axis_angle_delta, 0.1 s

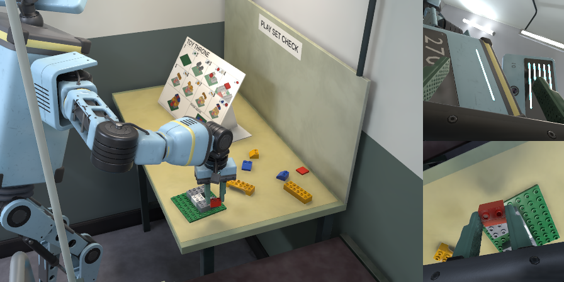R 237 -614 77, -1 0 -100, -82 57 1, 30. L 233 109 240, -4 -82 57, 63 42 65, 110. Base. Camera -590 -1353 987, 62 57 -54, 67 -74 0

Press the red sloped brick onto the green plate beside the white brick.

right position: -0.2 1.3 0.2; rotation: 0.02 0.00 1.00 15.9; gripper: 0.0
left position: 0.0 0.0 0.0
base: 0.0 0.0 0.0
